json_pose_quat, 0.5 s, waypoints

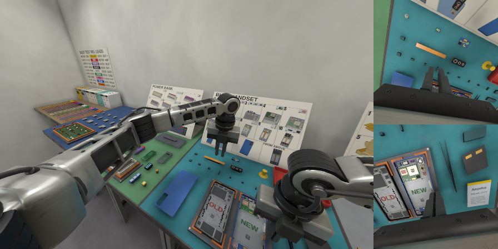R 351 -60 48, 1 0 -100, -1 -100 0, 3. L 535 130 84, 0 0 -100, 16 -99 0, 13. Base. Camera 119 46 420, 77 45 -46, 50 -87 0
{"right": {"position": [0.351, -0.060, 0.048], "rotation": [0.000, -1.000, 0.007, -0.004], "gripper": 0.003}, "left": {"position": [0.535, 0.130, 0.084], "rotation": [0.002, -0.997, -0.081, -0.002], "gripper": 0.013}, "base": [0.000, 0.000, 0.000]}

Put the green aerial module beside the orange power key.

{"right": {"position": [0.325, -0.051, 0.032], "rotation": [-0.001, -1.000, 0.011, 0.000], "gripper": 0.000}, "left": {"position": [0.535, 0.129, 0.084], "rotation": [0.002, -0.997, -0.080, -0.001]}}
